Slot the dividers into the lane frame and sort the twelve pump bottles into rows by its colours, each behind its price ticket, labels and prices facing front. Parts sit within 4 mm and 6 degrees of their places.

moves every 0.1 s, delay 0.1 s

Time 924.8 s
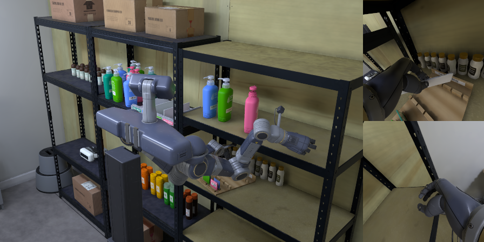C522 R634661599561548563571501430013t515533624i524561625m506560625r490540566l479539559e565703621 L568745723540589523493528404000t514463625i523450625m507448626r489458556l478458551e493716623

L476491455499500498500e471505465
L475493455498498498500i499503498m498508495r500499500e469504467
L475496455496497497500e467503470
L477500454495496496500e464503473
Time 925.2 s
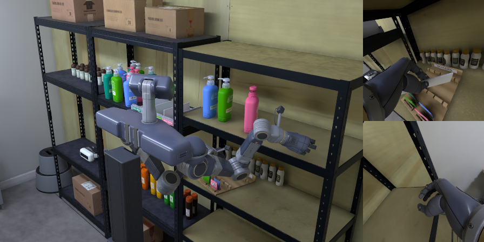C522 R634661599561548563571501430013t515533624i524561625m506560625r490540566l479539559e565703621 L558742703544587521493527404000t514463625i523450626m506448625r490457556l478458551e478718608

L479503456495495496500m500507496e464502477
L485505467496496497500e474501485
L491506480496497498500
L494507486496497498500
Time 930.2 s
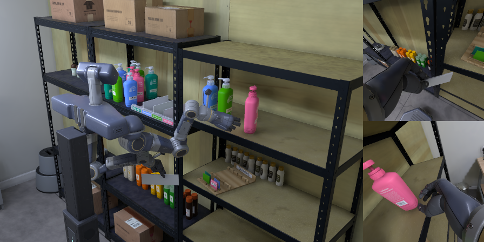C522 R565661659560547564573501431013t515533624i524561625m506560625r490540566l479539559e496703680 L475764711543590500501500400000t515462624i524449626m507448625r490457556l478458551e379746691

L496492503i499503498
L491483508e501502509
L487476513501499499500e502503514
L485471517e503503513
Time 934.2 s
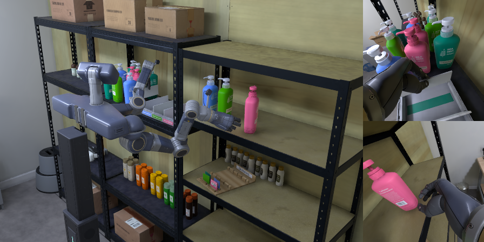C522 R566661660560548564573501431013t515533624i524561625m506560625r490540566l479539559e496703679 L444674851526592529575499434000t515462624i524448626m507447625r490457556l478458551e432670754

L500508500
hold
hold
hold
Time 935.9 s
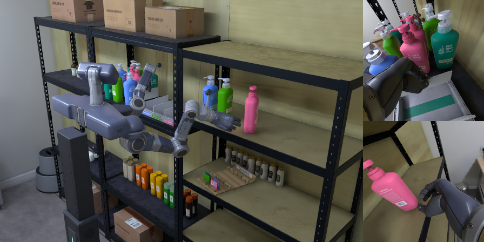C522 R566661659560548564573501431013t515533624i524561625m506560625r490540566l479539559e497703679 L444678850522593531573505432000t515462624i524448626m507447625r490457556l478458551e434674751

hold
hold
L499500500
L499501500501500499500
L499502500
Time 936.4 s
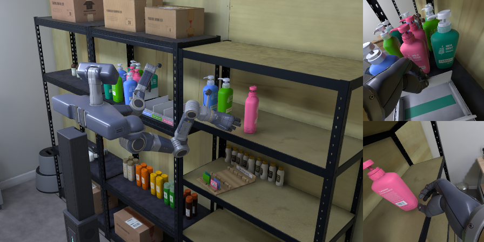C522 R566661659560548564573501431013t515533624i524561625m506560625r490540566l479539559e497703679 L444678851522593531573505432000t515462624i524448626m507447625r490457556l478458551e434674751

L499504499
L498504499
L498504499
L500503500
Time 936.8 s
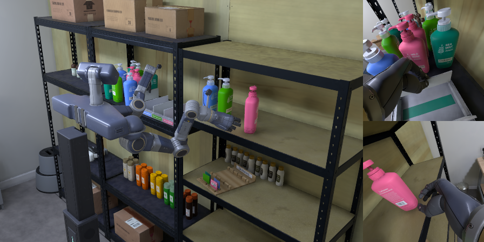C522 R566661659560548564573501431013t515533624i524561625m506560625r490540566l479539559e497703679 L444680851522592532573505432000t515462624i524448626m507447625r490457556l478458551e434676751

L501502501
L500503501
L499504500500500499500
L498506499501500499500
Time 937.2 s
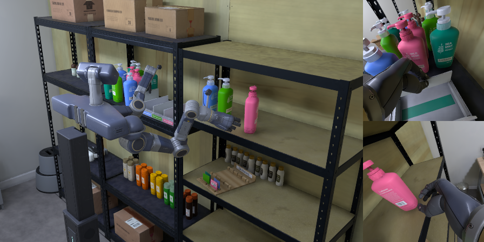C522 R566661659560547564573501431013t515533624i524561625m506560625r490540566l479539559e497703679 L444681851522592532574505432000t515461624i524448626m507447625r490457556l478458551e434676751

L498507498501501499500
hold
hold
hold
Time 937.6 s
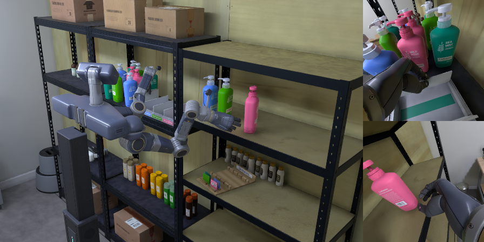C522 R566661659560548564573501431013t515533624i524561625m506560625r490540566l479539559e496703679 L445682851524591533573505432000t515461624i524448626m507447625r490457556l478458551e435678750

hold
L498506499
L498510499500499499500
L497512498
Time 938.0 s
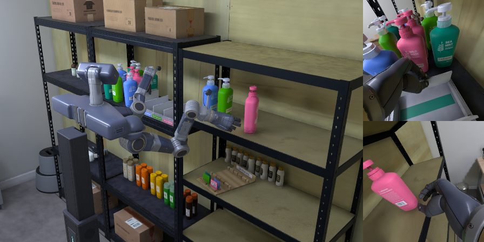C522 R566661659560548564573501431013t515533624i524561625m506560625r490540566l479539559e497703679 L445684851524591533573505432000t516461624i524448626m507447625r490457556l478458551e435680750

L497512498500500499500
L497511498t500482493i499505498
L496509498499500499500
hold
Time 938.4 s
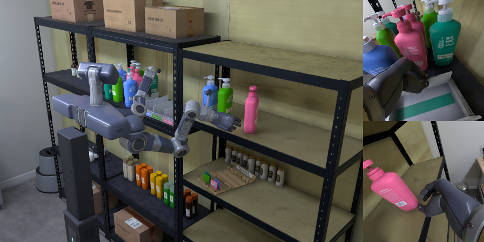C522 R566661659560547564573501431013t515533624i524561625m506560625r490540566l479539559e497703679 L444687851525591534573505432000t516461624i524448626m507447625r490457556l478458551e435682749

hold
L498506499
hold
hold
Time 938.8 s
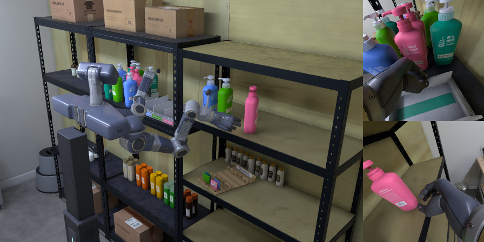C522 R566661659560547564573501431013t515533624i524561625m506560625r490540566l479539559e497703679 L444687851526591534573504432000t516461624i524448626m507447625r490457556l478458551e435682749

L498507499500500499500
L498508499
L498508499500500499500
L498508499
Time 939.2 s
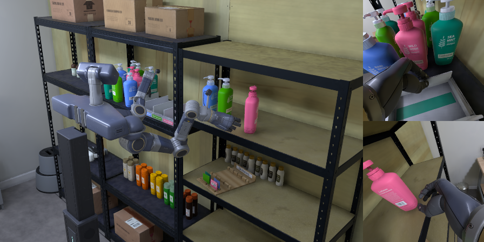C522 R566661659560547564573501431013t515533624i524561625m506560625r490540566l479539559e496703679 L444688851527590535574504432000t516461624i524448626m507447625r490457556l478458551e436684748

L498508500499500499500
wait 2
L499508500t500491497i500502499m499504498
Lt499500500i500499500m500501500
Lt500502500i500498501m500499500
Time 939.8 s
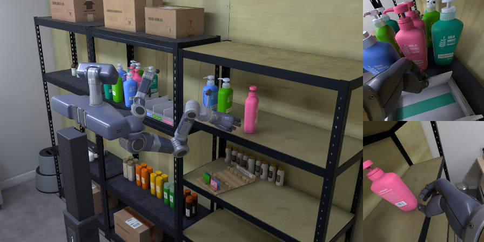C522 R566661659560547564573501431013t515533624i524561625m506560625r490540566l479539559e496703679 L444688851528589536574504432000t516462624i524448626m507447625r490457556l478458551e436684748

Lt500502500i500495501m500497500
Lt500503500m500496500
Lt500506500i500489501m500493500r500501502l500501501
Li500489500r500500504l501503503
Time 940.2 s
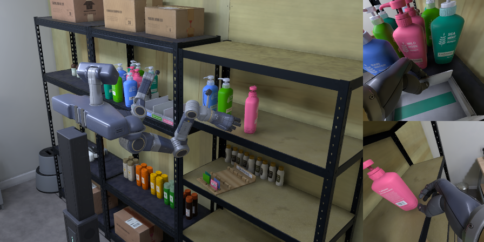C522 R566661660560548564573501431013t515533624i524561625m506560625r490540566l479539559e497703679 L444690851528590534574503432005t515465625i523447626m507444625r490457556l478458551e436685748

Lt500502500i500491500r500501504l500501504
Lt500499500i501494499m499499500r501503504l501501503
Lt500498500i500500499r500503504l501501506
Li500501499r500501504
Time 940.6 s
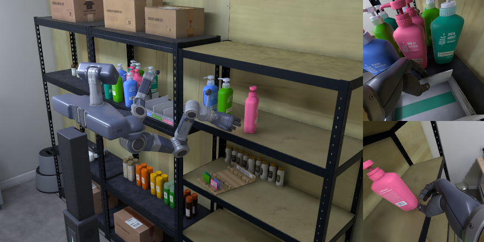C522 R566661659560547564573501431013t515533624i524561625m506560625r490540566l479539559e497703679 L444690851528590534574503432015t515468625i524437627m507439625r490459561l478460555e436685747

Li500502499r500500504
Lr500500504
Lr500500505
Lr500500505
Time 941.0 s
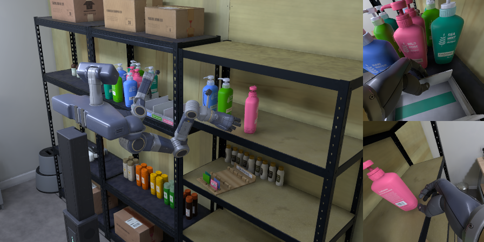C522 R566661659560547564573501431013t515533624i524561625m506560625r490540566l479539559e497703679 L444689851528590534574503432014t515468625i524439626m506439625r490460564l479461559e436684748

R499502498499499500500 L498499500r500499505
R500507495496498501500 L498493500
R501514490493497502500 L498486500e500488503
R502519485491496502500 L498479499501500500500r500500499e500486501
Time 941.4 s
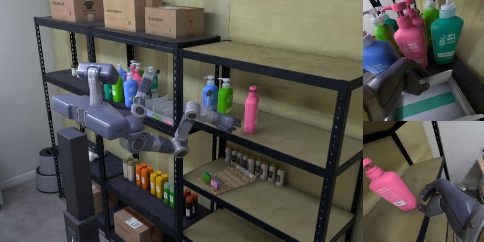C522 R566663658558551563574499433013t515533624i524561625m506560625r490540566l479539559e497705677 L444687851528590534574503432014t515468625i524439626m506439625r490460569l479461559e436682748

R504524481489494502500 L497480493502501500500r500500498e502491498
R505528478487493503500 L496484484503502500500
R505529478486493503500 L496489473505504501500r500500498
R505528479487494503500 L496492464506506501500r500500498
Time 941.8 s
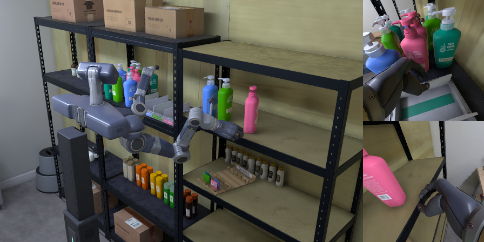C522 R568675649550564558580491441013t515533624i524561625m506560625r490540566l479539559e499711669 L443680846528589537572506431014t515468625i524439626m506439625r490460568l479461559e438682743

R504525482489495503500 L494493457506508502500
R503521486490495502500 L492494452506508502500
R502516489492496502500 L490497449506507502500e506521459
R500512491494497501500 L488501449504506503500e503520459
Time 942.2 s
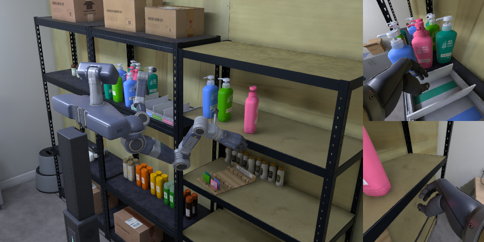C522 R570687642542576550585485450013t515533624i524561625m506560625r490540566l479539559e499716663 L441677827531585542563515424014t515468625i524439626m506439625r490460566l479461559e442692725

R499507494496498501500 L487507451501504503500
L487513454498502503500
L488521460496501504500
L489531465496501505500
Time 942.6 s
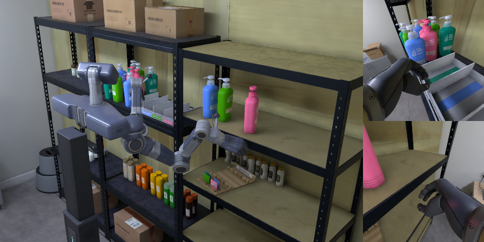C522 R571690639540578547587484453013t515533624i524561625m506560625r490540566l479539559e499716662 L436681805529586542558519421014t515468625i524439626m506439625r490460566l479461559e440702710

R498499501 L492539470496502505500
L496544475497503505500e477536473
L498547478497503505500
L499548481497504505500
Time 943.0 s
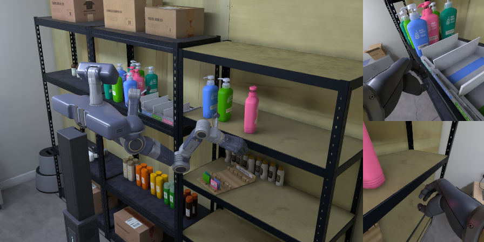C522 R571690640540578547587484453013t515533624i524561625m506560625r490540566l479539559e499717662 L434699792524590537554520418014t515468625i524439626m506439625r490460566l479461559e429719698

L499548483496504505500
L499549484495504505500
L500549484494504504500e465525487
L500549483493503504500
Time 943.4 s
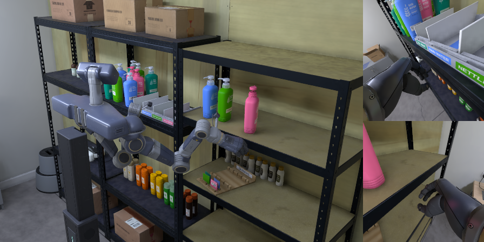C522 R571690639540578547587484453013t515533624i524561625m506560625r490540566l479539559e499717662 L434721784519593530547519414014t515468625i524439626m506439625r490460566l479461559e412734692

L500548482493503504500
L499548483493504504500
L499547484492503503500
L500544485492503503500e472510500
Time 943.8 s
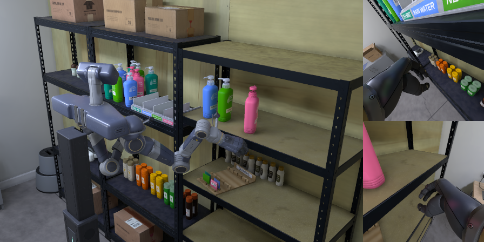C522 R571690639540578547587484453013t515533624i524561625m506560625r490540566l479539559e499717662 L434743776514597520541512410014t515468625i524439626m506439625r490460566l479461559e395742691

L500539487493503503500e477508501
L500533489494502502500e480507503
L499527491495502502500e485505503
L499520492496502502500
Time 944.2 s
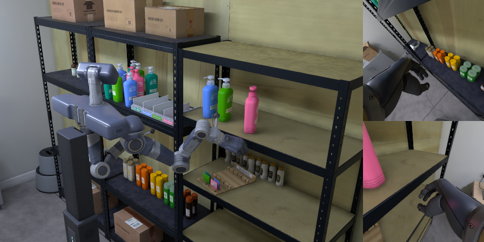C522 R571690639540578547587484453013t515533624i524561625m506560625r490540566l479539559e499717662 L434760770511599510538505407014t515468625i524439626m506439625r490460566l479461559e385745692

L499513495
L498505498
hold
hold
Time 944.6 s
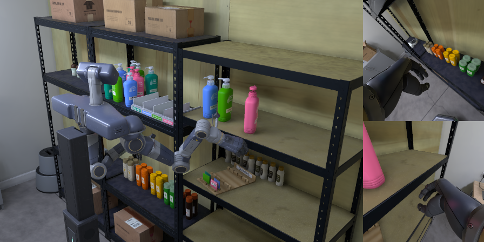C522 R571690639540578547587484453013t515533624i524561625m506560625r490540566l479539559e499717662 L434765768510599507536503407014t515468625i524439626m506439625r490460566l479461559e383746693

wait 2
R498499501
L499500501
R498498501
hold
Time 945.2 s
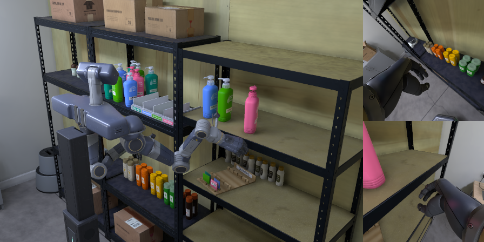C522 R571689640540578547587484453013t515533624i524561625m506560625r490540566l479539559e499717662 L434765769510599507536503407014t515468625i524439626m506439625r490460566l479461559e383746693

hold
hold
B500499500
B500494500
B500487500
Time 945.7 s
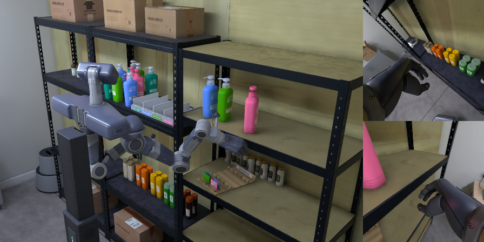C522 R571689640540578547587484453013t515533624i524561625m506560625r490540566l479539559e500716661 L435765768510599507536503407014t515468625i524439626m506439625r490460566l479461559e384746692

B500480500
B500474500
B500468500
B500462500
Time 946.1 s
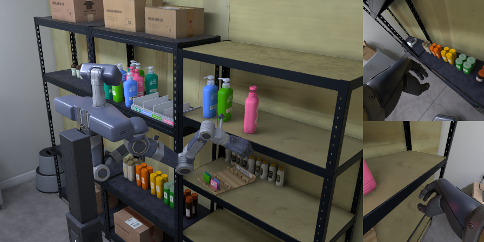C522 R579689632540578547587484453013t515533624i524561625m506560625r490540566l479539559e507717653 L442765760510599507536503407014t515468625i524439626m506439625r490460566l479461559e392746684

B500457500
B500453500
B499449500
B499446500
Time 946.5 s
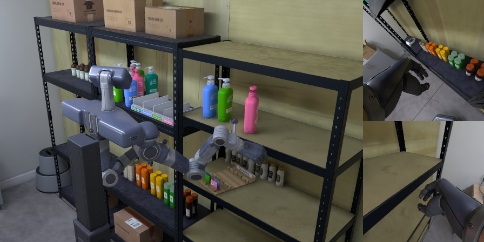C522 R593689616540578547587484453013t515533624i524561625m506560625r490540566l479539559e522716638 L457765745510599507536503407014t515468625i524439626m506439625r490460566l479461559e406746669

R499500498 B500443500
B500441500
B500440500
B500439500
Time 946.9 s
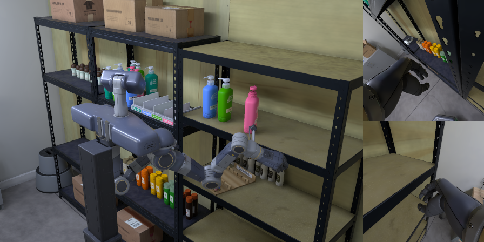C522 R611690597540578547587484453013t515533624i524561625m506560625r490540566l479539559e540717619 L475765726510599507536503407014t515468625i524439626m506439625r490460566l479461559e424746650

B500440500
B500441500
B500443500
B500445500
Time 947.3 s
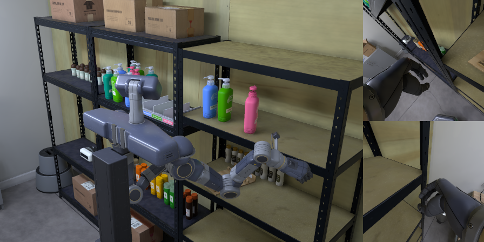C522 R630690577540578547587484453013t515533624i524561625m506560625r490540566l479539559e558717600 L494765706510599507536504407014t515468625i524439626m506439625r490460566l479461559e442746630

B500449500
B500452500
B500457500
B499462500
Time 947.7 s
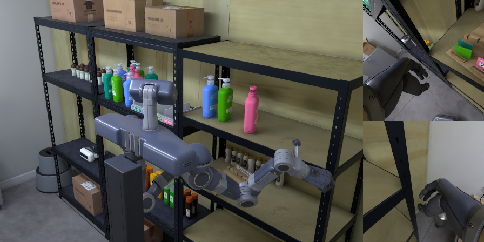C522 R645690561540578547587484453013t515533624i524561625m506560625r490540566l479539559e573717584 L509765690510599508536504407014t515468625i524439626m506439625r490460566l479461559e457746615

B499468500
B500473501
B500480500
B500486500
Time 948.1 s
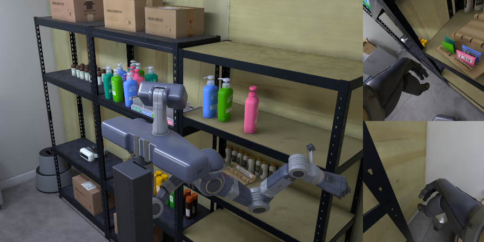C522 R653690552540578547587484453013t515533624i524561625m506560625r490540566l479539559e581717575 L517765681510599508536504407014t515468625i524439626m506439625r490460566l479461559e466746606

B500493500
hold
hold
hold
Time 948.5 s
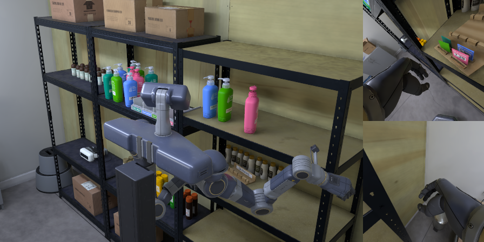C522 R654689552540578547587484453013t515533624i524561625m506560625r490540566l479539559e582717574 L518765681510599507536503407014t515468625i524439626m506439625r490460566l479461559e467746604

Lt500504501i500494502m500503498
Lt499518502i498479503m499514485
Lt499533501i497466501m499519466
Lt500539498i494463497m500514456
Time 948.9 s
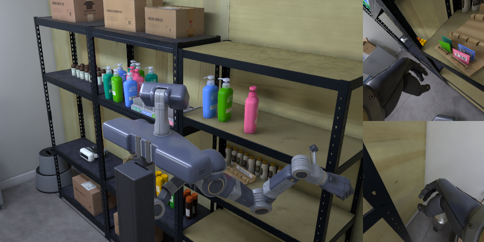C522 R654690551540578547587484453013t515533624i524561625m506560625r490540566l479539559e582717574 L518765680510599507536503407032t514483627i523420629m505453610r490460566l479461559e467746604

Lt501529496i495475495m501503465
Li494487496m501498482
hold
hold
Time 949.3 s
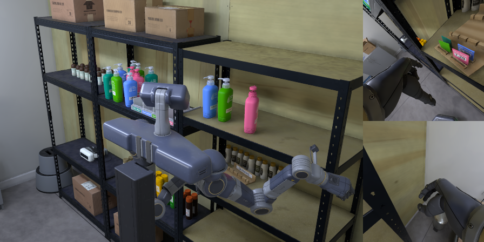C522 R654689552540578547587484453013t515533624i524561625m506560625r490540566l479539559e582717574 L518765680510599507536503407071t515511623i516394624m506456575r490460566l479461559e467746604

Lm500500499
hold
hold
hold
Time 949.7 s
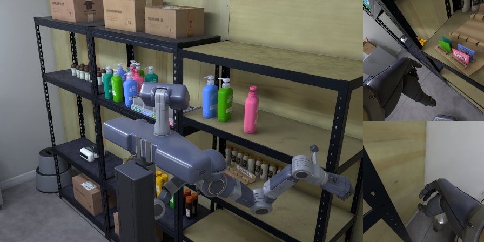C522 R654690551540578547587484453013t515533624i524561625m506560625r490540566l479539559e582717574 L518765680510599507536503407072t515512623i515394624m506456574r490460566l479461559e467746604

hold
hold
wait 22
L501501507500498501500t500488502i500507502
L505501515501495503500t500483502i500512502
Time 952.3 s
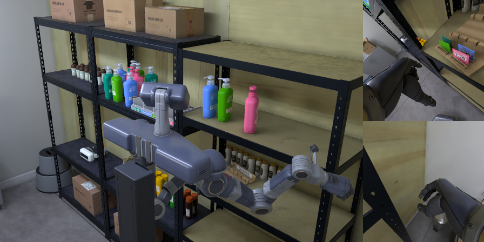C522 R654689551540578547587484453013t515533624i524561625m506560625r490540566l479539559e582717574 L518765681509599507537504407069t515510623i515395624m506456574r490460566l479461559e469745604

L509501522501493504500
L512502527501492506500t500495500i500511500
L515501532499491508500t500498500i500504500
L518498536497491509500i500504500
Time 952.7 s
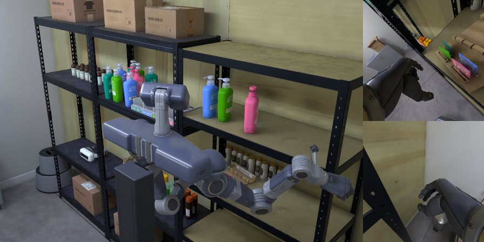C522 R654690551540578547587484453013t515533624i524561625m506560625r490540566l479539559e582717574 L524766693498600508548508413049t516497625i515410626m506456574r490460566l479461559e490738606

L519492538495491508500t500495500
L518487538492492507500t500490500i500507501m500500498r500500498l500499499
L516485534491493506500t500499500i500502500m501500500r499500500l500499500
L513486529492494504500t500503500i500500499m500500501l500500501
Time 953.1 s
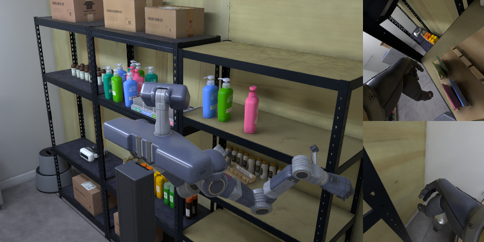C522 R654690552540578547587484453013t515533624i524561625m506560625r490540566l479539559e582717574 L533761709486599495558504418040t516490625i515414626m506456573r490460565l479461559e512722624

L510489523494495503500i500497499m500500501r500500501
L507493517495497502500
L504501510497498501500
L501508504
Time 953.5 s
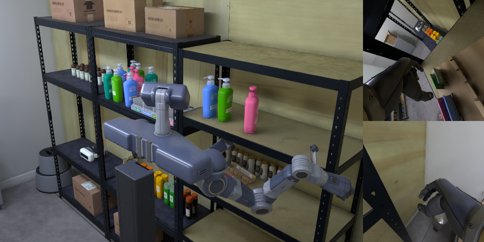C522 R654689552540578547587484453013t515533624i524561625m506560625r490540566l479539559e582717574 L537758717482597486562501422046t516495625i515411625m506456574r490460566l479461560e517713637

hold
L498502499
hold
hold
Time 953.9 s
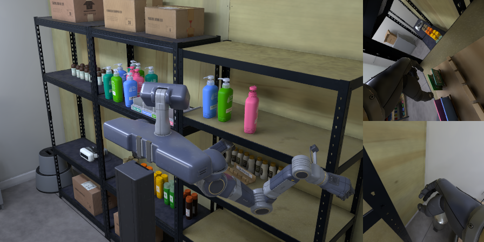C522 R654689551540578547587484453013t515533624i524561625m506560625r490540566l479539559e582717574 L537760717482597487562501422046t516495625i515411625m506456574r490460566l479461560e517713638

hold
hold
L498506499499500499500e501497501
L498512499499499498500
L499513500500499498500
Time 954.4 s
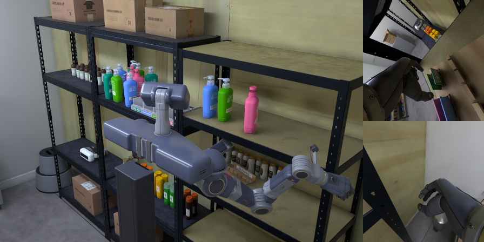C522 R654690551540578547587484453013t515533624i524561625m506560625r490540566l479539559e582716574 L537763717484598486563499422046t516495625i515411625m506456574r490460566l479461560e517713638

L498513500
L498510500
L498507500
L498503500
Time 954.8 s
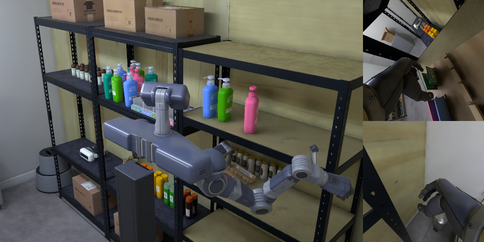C522 R654690552540578547587484453013t515533624i524561625m506560625r490540566l479539559e582717574 L537768717484598486563499422046t516495625i515411625m506456574r490460566l479461560e516714638

hold
hold
Lt499494499i500509500
L499500500t499490499i500511500
Lt500490500i500506500
